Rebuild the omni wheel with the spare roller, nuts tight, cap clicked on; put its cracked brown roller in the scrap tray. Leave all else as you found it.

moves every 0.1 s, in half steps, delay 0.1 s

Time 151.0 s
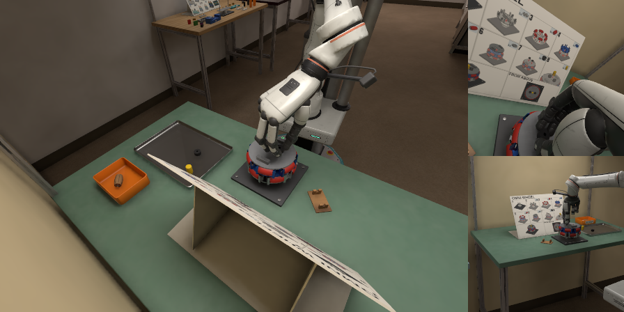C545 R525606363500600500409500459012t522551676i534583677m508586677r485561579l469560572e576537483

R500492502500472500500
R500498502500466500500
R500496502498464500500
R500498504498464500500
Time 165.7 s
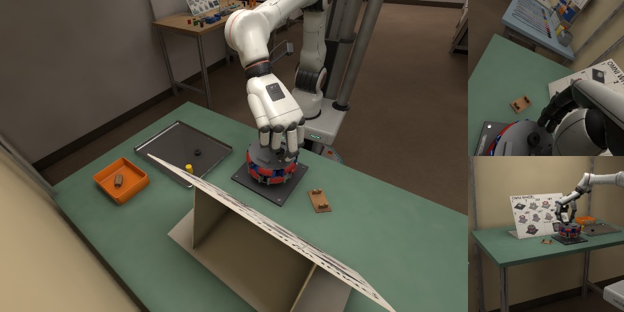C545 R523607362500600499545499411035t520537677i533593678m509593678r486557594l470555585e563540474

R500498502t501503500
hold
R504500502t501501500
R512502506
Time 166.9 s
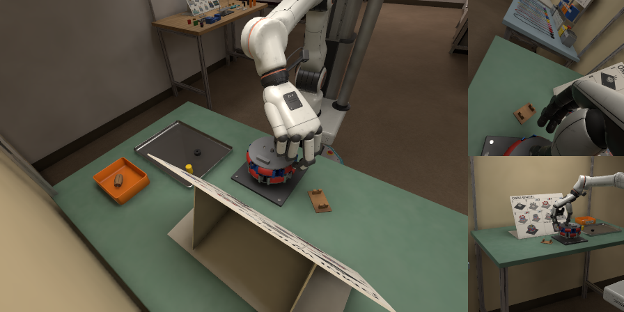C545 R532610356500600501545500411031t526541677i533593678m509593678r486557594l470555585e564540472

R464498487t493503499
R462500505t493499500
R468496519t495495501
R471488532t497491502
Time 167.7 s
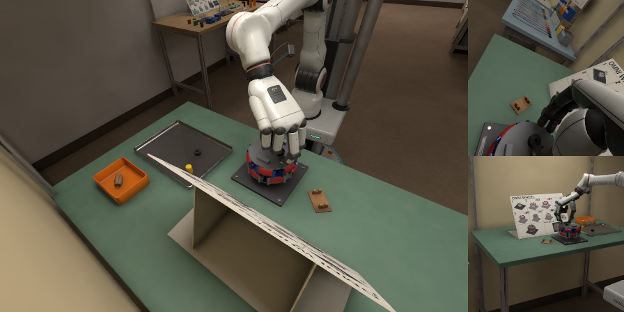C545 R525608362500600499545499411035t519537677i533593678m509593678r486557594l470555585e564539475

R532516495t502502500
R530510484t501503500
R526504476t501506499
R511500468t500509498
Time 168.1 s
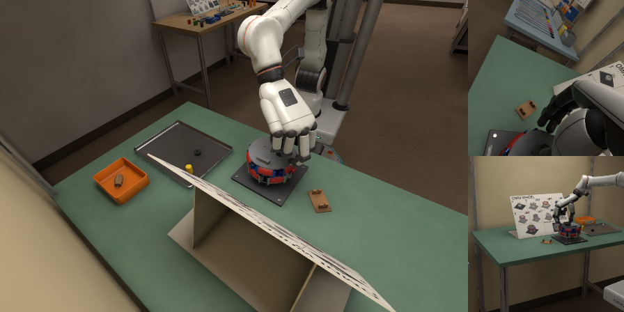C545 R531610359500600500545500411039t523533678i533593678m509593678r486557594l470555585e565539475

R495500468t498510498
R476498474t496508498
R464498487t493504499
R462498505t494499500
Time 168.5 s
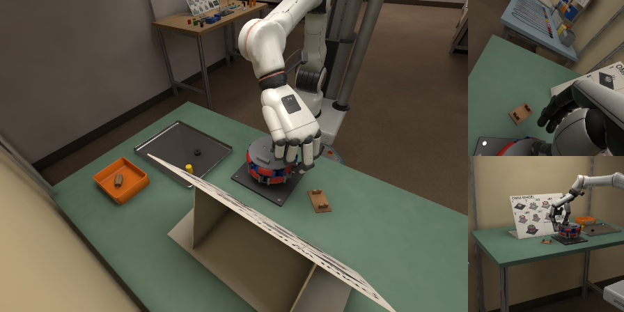C545 R528610354500600501545500411025t524547675i533593678m509593678r486557594l470555585e562541469

R468496519t495495501
R474488530t496491502
R483480538t499488503
R501486538t502487503
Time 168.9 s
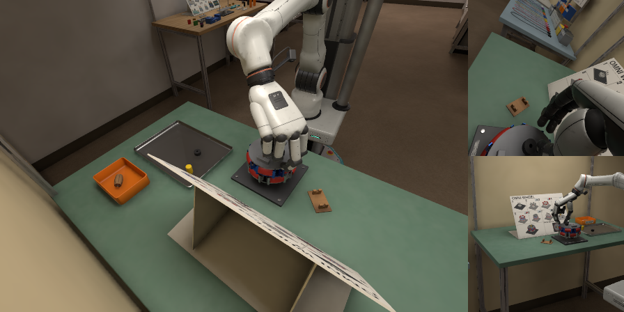C545 R523608358500600500545500411029t517543676i533593678m509593678r486557594l470555585e562541472

R518498530t503494502
R530510512t503499500
R534516495t502502500
R530510482t501503499
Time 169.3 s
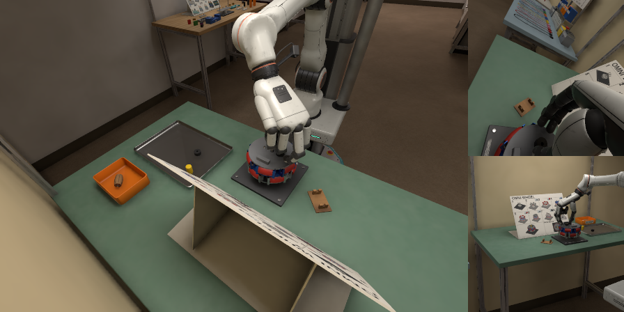C545 R528610361500600500545500411038t520535678i533593678m509593678r486557594l470555585e565539476

R524504476t501506499
R511500468t500509499
R495498466t498510498
R478498474t496510498
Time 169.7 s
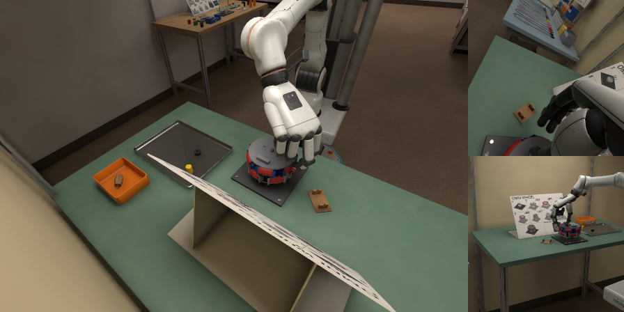C545 R532610356501600501545500411035t528538677i533593678m509593678r486557594l470555585e564540472

R464498485t492508498
R462498505t492502499
R466496519t495497500
R474486530t497493502
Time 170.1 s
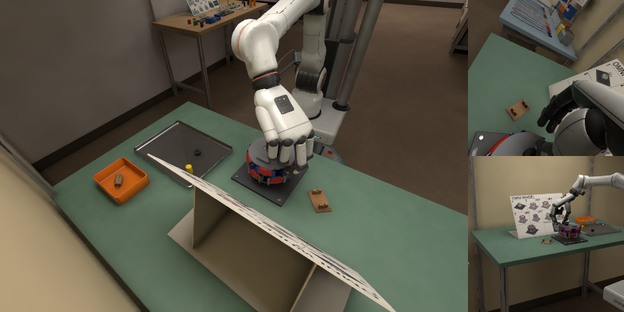C545 R525610355501600500545500411019t521553673i533593678m509593678r486557594l470555585e561542469

R479480538t497487503
R503486538t501487503
R520498528t502493501
R530510512t503498501
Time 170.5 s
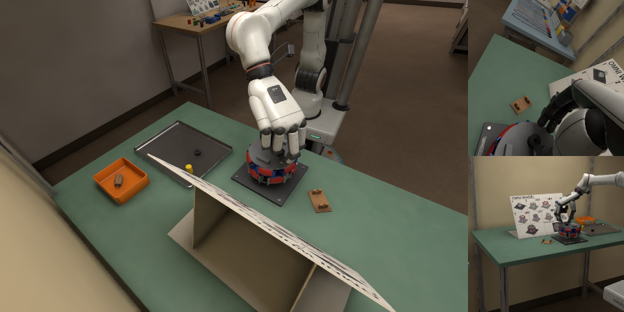C545 R525608362500600499545499411033t519539677i533593678m509593678r486557594l470555585e564539475

R532516497t502501500
R530510484t502502500
R526504474t503506499
R513502466t502511499
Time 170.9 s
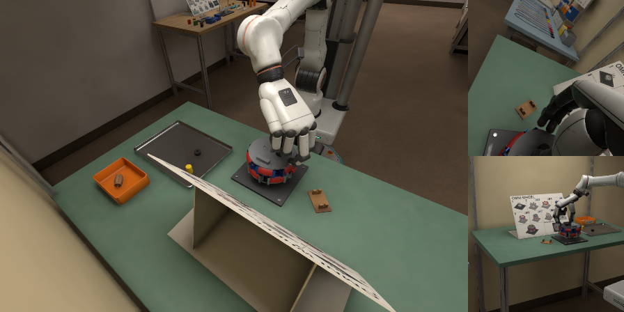C545 R531610359500600500545500411040t523532678i533593678m509593678r486557594l470555585e565539474

R495498468t499512498
R476498474t495511498
R466498485
R464498505t494500500
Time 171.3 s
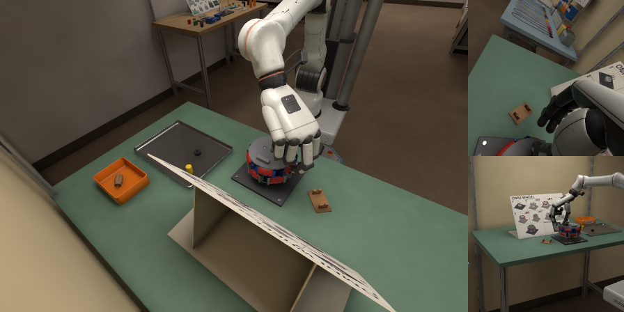C545 R528610353500600501545500411025t523548675i533593678m509593678r486557594l470555585e562541469

R468496521t496496500
R474486530t497492501
R477478536t497485503
R485476538t498478505
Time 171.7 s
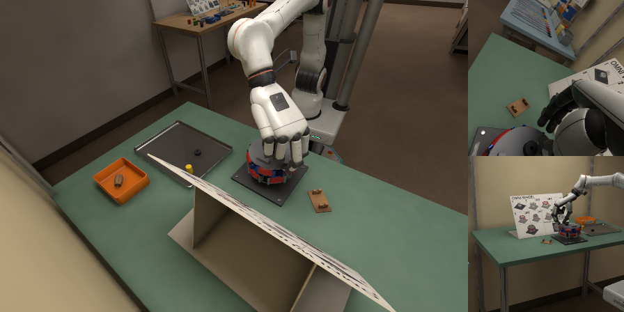C545 R523608358500600500545500411025t518547674i533593678m509593678r486557594l470555585e562541471

R500492530t502495503i500496500m500495500
R510512524t503504500i500497500m500497499
R512522522t502503500i500499500
R506514512t501506500i500495500m500495500
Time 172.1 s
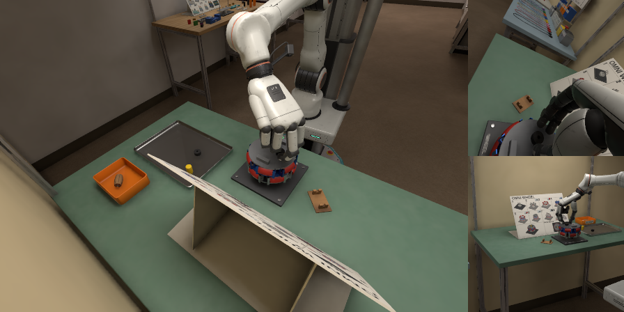C545 R524609364500600499545500411025t520544676i533590678m509590677r486557594l470555585e564539476

R502510504502508500500t502503501m500496501
R502510502502532500500t502504500i500494500m500495500
R504510502500556498500t502505500i500495500m500499500
R504510502498564498500t503507498i500497499m500496498r500501499l500500499
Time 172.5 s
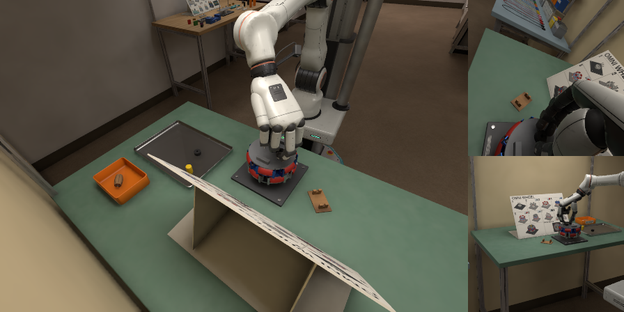C545 R524610364500600501524501403017t520547677i534584679m509586678r486557594l470555585e568538481

R502500502498562502500t501507498r500501497l500501497
R502498502498558502500t501509498i499497499m500493498r500500496
R502498500498554502500t502509498i499496499m500492498r500500496l501501497
R502498500500550502500t504510498i499496499r500501497l501500497
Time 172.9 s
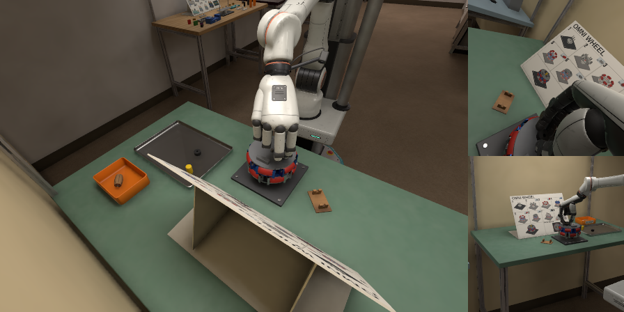C545 R525610364501600500485500401014t518549676i534583678m509586678r486557590l470556582e573536487

R500498500500550502500t505511497i499496499m499491497r500501497
R500498500500552502500t506512496l500501498
R500498502500552502500t507513496i499496498m499490496r500501497l500501498
R500498502500554502500t507514496i499495498l500501498
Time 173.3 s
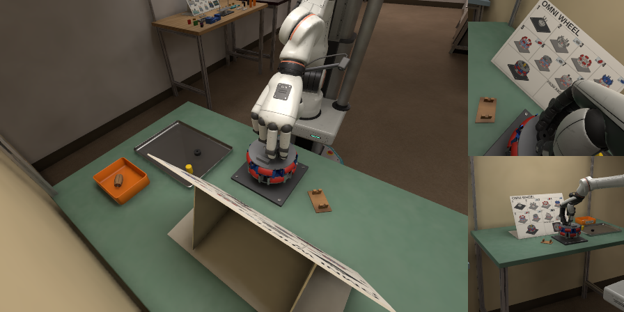C545 R525610364501600500449500414013t517550676i534582678m509586679r486558587l470557579e576536490

R500498500502554502500t507515496i499494498m500489495r499501497l500501497
R500498500502554502500t508515496r499501497
R500496500502556502500t509517495i498494498m499488495l500501498
R500496500502554502500t509516495i498495498m499488495r500501498
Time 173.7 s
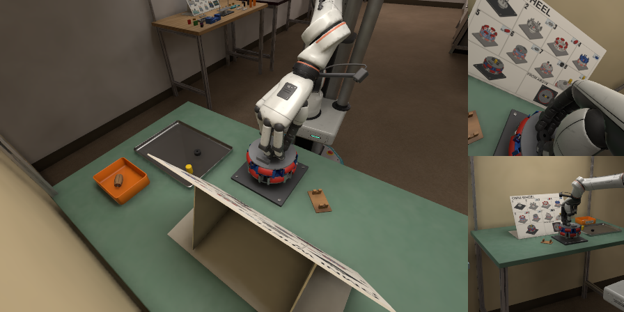C545 R526610363501600499416500445013t517550676i534581677m509587679r486559583l469558575e576536486

R498496502502538502500t503507498i499498499m500494498r500501500
Rt496499500i501501500m500499500r500500501l500499501
R498498506500488500500t496498500i501501500m500500499r500499501
R498498506500464500500t497498500i500502500m500501499
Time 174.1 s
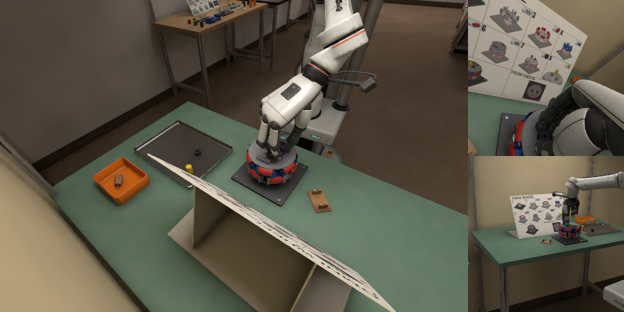C545 R525610363500600500410499456016t518548676i535582677m509588679r486559583l469558576e576536484

R498498506500466500500t498498499i500503500m500502499
R498498504500484500500t499497499i500504500m500504500
Rt502495500i499507500r500499503l501500502
Rt503496501m500501500r500500505
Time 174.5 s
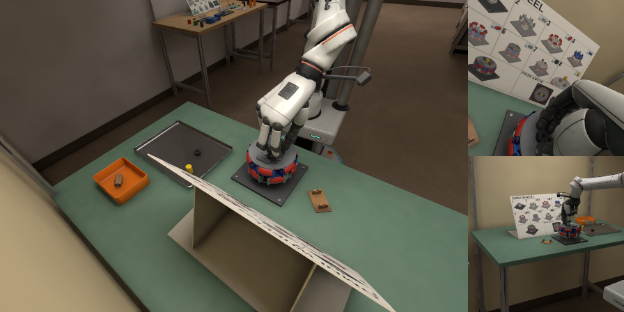C545 R525610363499600500418499443023t516545675i535586677m509591678r486559583l469558576e576536487

Rt504498501r500500505l502497505
Rr500501505l501497505
Rr500500503l501499505
R502500500500498498500r500500503l500500503
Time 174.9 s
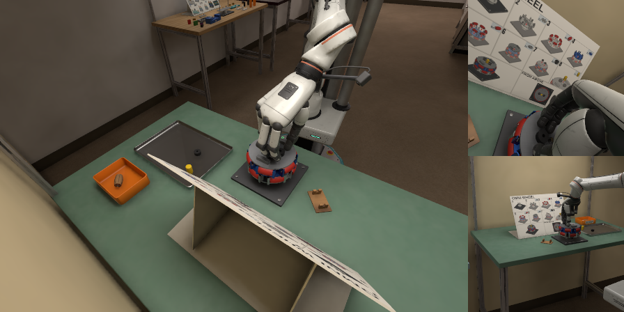C545 R525610363499600500418499443028t521542677i534591678m509591678r486559591l470555582e576536487

Rr500499502
R500498502500500500500r500499502l500500501
hold
hold
R500500502500476500500
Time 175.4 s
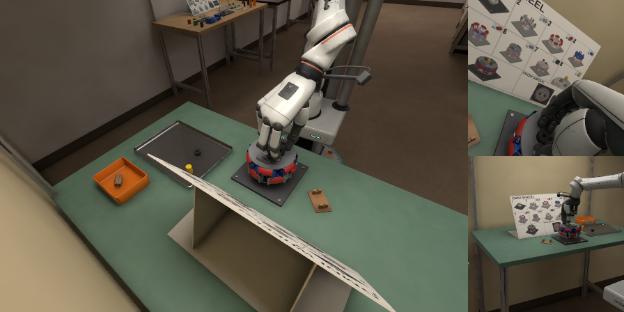C545 R525610363500600500418500443028t521542677i534591678m509591678r486558593l469555584e576536487

R500500504500454500500
R498498504500446500500
R498498504498446498500
R498498504498448498500
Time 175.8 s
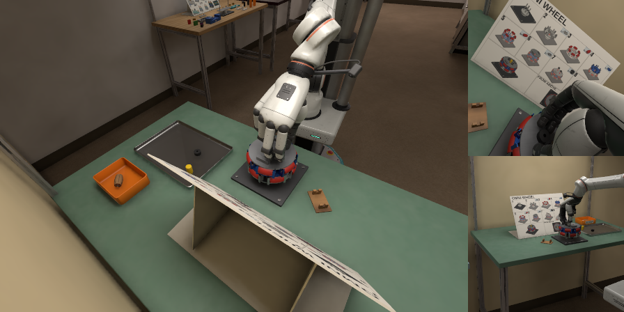C545 R525610364500600501445501417028t521542677i534591678m509591678r486558593l469555584e576536490

R498498504498448498500
R498498502498450498500
R498498502498450498500
R498498502498448498500
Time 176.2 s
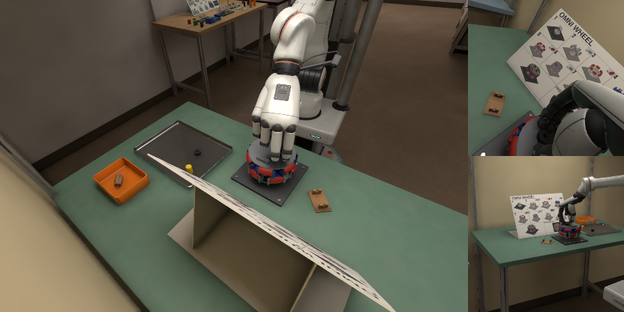C545 R525610364499600501480501402028t521542677i534591678m509591678r486558593l469555584e575536489

R496498502498446498500t501502500m500497500
R498498502498442498500t501505500i500497501m500495500
R498498502500438498500t500504500
R498498502500436496500i500496500
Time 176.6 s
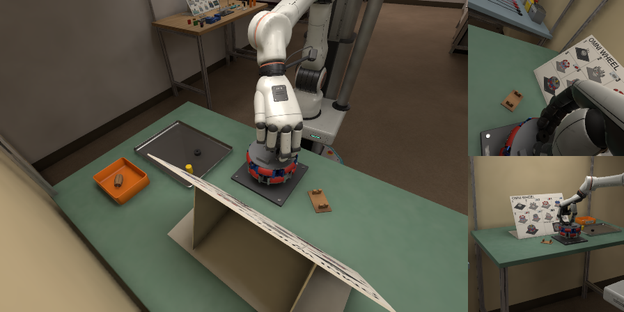C545 R525610364498600500524500403021t522546677i534589678m509587679r486558593l469555584e569537482

R498500502500450496500t500504500i500494499
R498500502500476498500t500504500i500494500
R500498502500508498500t500500499i500501500m500498499
R502500502500540498500t500511496i499497498m499493497r500500498l501501499
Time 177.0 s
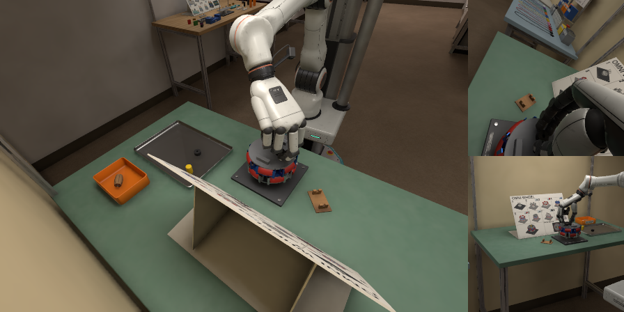C545 R524610364500600500542500409017t522547677i534584678m509587678r486558593l469555584e565539477

R502500502500560500500t501522492i498491496m499488495r500500496l501501496
R504498502500564500500t503530489i498486495m499484493r500500496
R504496500500560500500i498488496r500500496l501501496
R502496500500556502500t507528489r500500496l501501497
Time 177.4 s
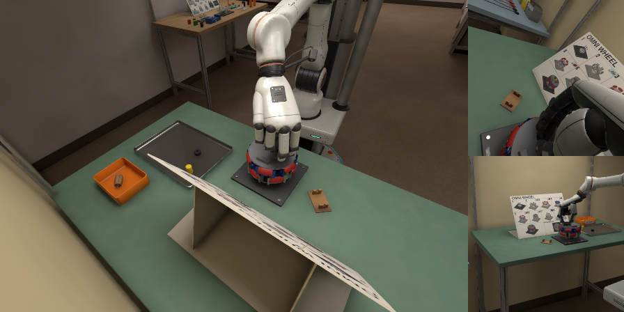C545 R525611364501600501498501400012t517550675i533581676m509585678r486558589l470556580e572536486

R502498500500554504500t509528489r500501496l501501497
R500496502498546504500t512529490i498491497m499484493r500501496l500501497
R498496502498528502500t513525491i498494497m498484493r500501496l500501497
Rt515528490i498492497m498482492r499501496l500501497
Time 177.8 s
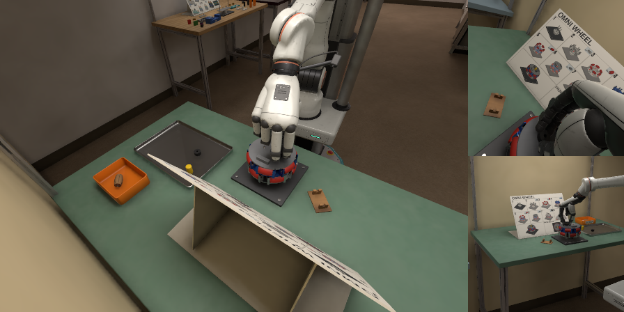C545 R525611364501600500467500406011t513551675i533580676m510586678r486558584l470558576e576536490

Rt516527490i498493497r499501496l500501497
Rm499483492r499501497
R498496500500506500500t517527490r500502498l500501498
R498498500500526500500
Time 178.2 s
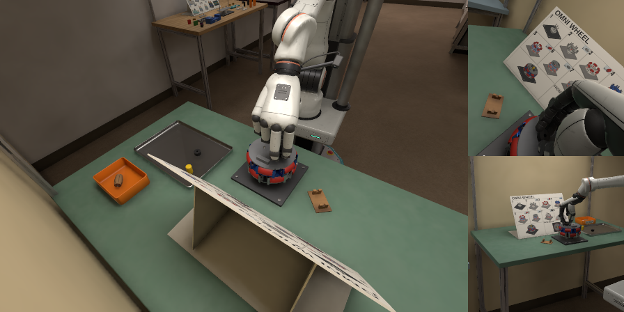C545 R525611364500600500466500406011t514551675i534580676m509586678r486560580l469559573e576536490

R498498500502544500500
R500496500502552502500t518527490i497492497m499483493
R498496500500556502500
R498498502500558502500t519528490m499481492
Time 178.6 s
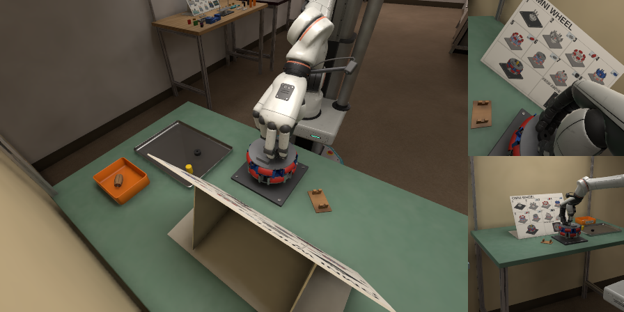C545 R526610363501600500440500420011t521552675i533579676m509588678r486561579l469560572e577536490

R496498504502556500500t509528489i498492497m499478490
R494498506502556500500t498519492i499492497m498476489
R498498508502552500500t492516493m498482492
R504498510502534500500t490506498m499485494
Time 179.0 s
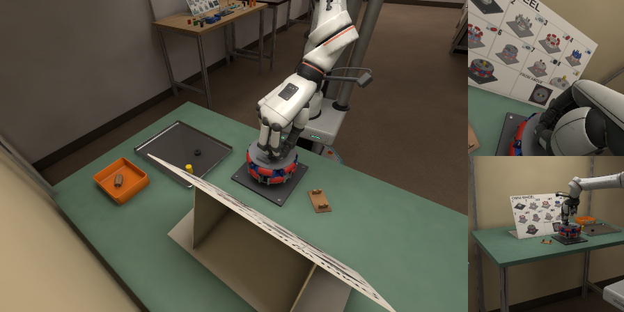C545 R525610362500600498411499455000t536570668i533581677m508582677r486561579l469560572e576536484

R504500508t489505499m500487495
Rt489504499i499489496m499487494
Rt489502500i499489496m499488495
Rt491500501i499490497m499489495
Rt490493503i499495498m500494497r500499502l501499502
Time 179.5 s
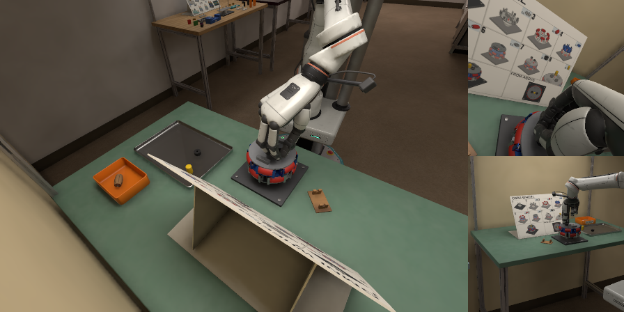C545 R525610362499600499409499459000t536570669i533583678m509583678r486561579l469560572e576537483

Rt487480506i500503499m500503499r500497509l502497508
Rt486471507i500509500m500509500r500498508l501498508
Rt486470507i500509500m500509500r500499505l501498509
Rt487475505m500507501r500500503
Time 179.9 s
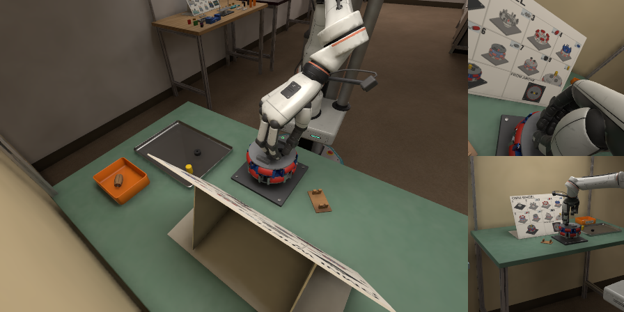C545 R525610363500600499408499460024t524546675i533591678m509591678r486558588l470557581e576537483

Rt495490501m500502500r500500503l500499504
Rt499499500r500500503
R500494502t502503500r500500503
R500476502
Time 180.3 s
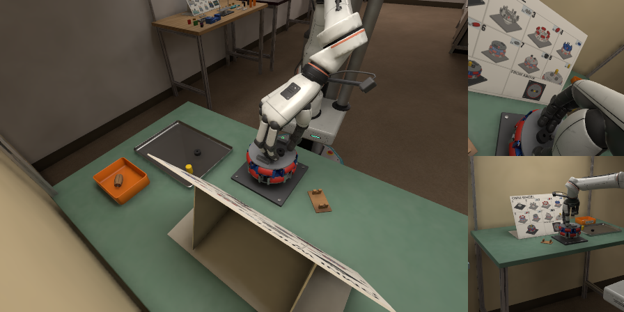C545 R525610363500600500408500460034t520538677i533593678m509593678r486558592l470556585e576537483

R494458506r500499502
R462462519500494500500
R427476533500486500500m500501500
R407490543500482498500
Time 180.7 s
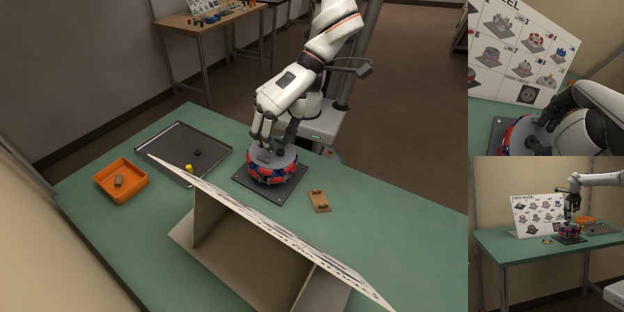C545 R517603366500600500411500455033t521539677i533593678m509593678r486557594l470556585e575536485

R401496544500482500500t500499500i500501500
R401500544500484500500
R403498544498484502500
R401498544498484502500
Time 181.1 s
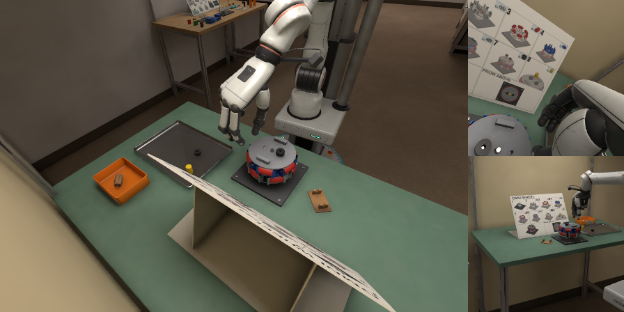C545 R496603376501600500418501443034t521539677i533594678m509594678r486557594l470556585e573536487

R403500544498484502500
R401506544500484502500
R403514544500484502500
R409530541498484502500
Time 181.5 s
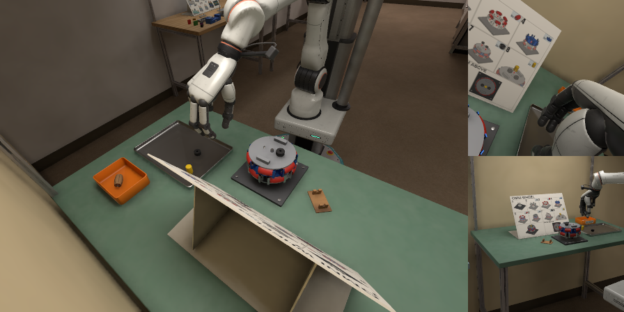C545 R475604385501600501426501433035t521539677i533594678m509594678r486557594l470556585e568537485

R417548537498484502500
R436568529498486502500
R454580521500486502500
R476572514500488500500
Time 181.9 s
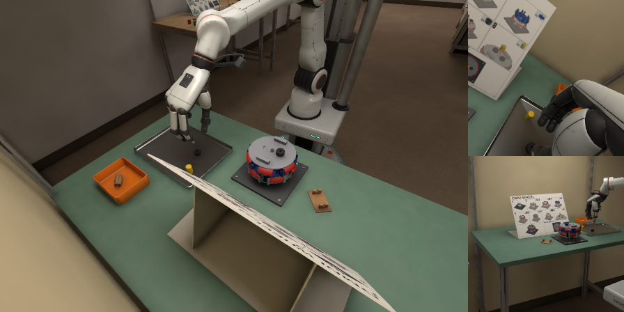C545 R460618391500600500434501425035t521539677i533594678m509594678r486557594l470556585e559539481

R494554506498492500500
R502528502498496502500
R502508502
hold
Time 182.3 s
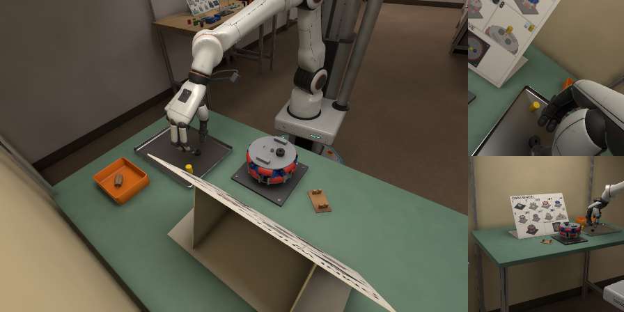C545 R459626392500600500437500422035t521539677i533594678m509594678r486557594l470556585e557540481

hold
R502510502t500501500i500499500m500499500
R500524504
R500530504
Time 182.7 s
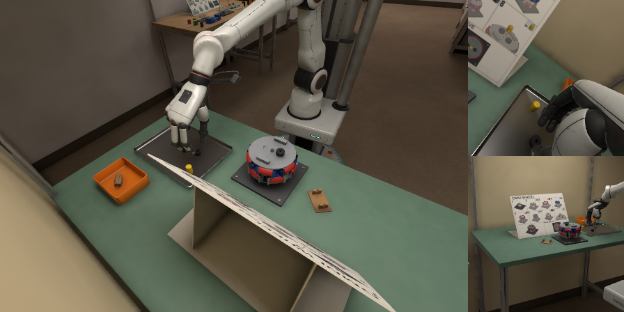C545 R458628392500600500437500422033t521539677i533593678m509593678r486557594l470556585e557540480

R500526502
R502524502
R502522502
R502512502
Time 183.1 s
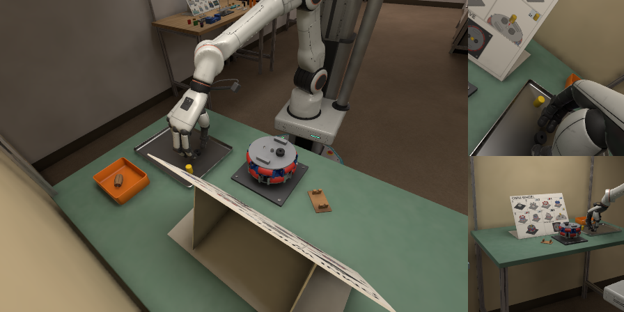C545 R458633392500600500437500422033t521539677i533593678m509593678r486557594l470556585e556540480

hold
Rt500503500i500498500m500497500
Rt500509500i500493500m500492500
Rt500512500i500489500m500489500
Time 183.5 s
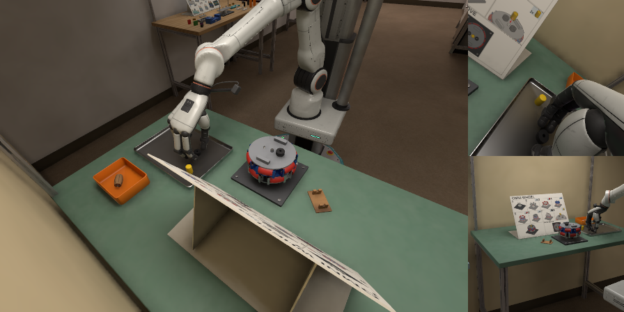C545 R458634392500600500437500422026t521543677i533590678m509590678r486557594l470556585e556540480

Rt500503499i500499500m500499500l500500499
Rt501508497i500498499m500497498r500501497l500500497
Rt501515495i499496498m499493496r500500496l501500496
Rt501516495i499492498m499491496r500500496l501501496
